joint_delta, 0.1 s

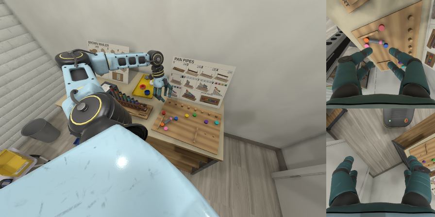R joints -12 123 36 120 128 -90 -46, 364 -262 406, 0 0 -100, 0 100 0, 112, tips 19 -66 131, 19 66 131, -19 66 131, -19 -66 131. L joints 104 96 -113 107 -76 77 17, 375 408 186, 2 -31 -95, 99 14 -2, 34, tips 19 25 131, 19 -25 131, -19 -25 131, -19 25 131. Torso joints 727. Base. Head 52 53. Camera 97 59 659, 37 48 -80, 79 -61 0

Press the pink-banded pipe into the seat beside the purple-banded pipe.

R499500500499500500500500 L466419480428590522248501t500500500i500500500m500500500r500500500 B500500500 E499500
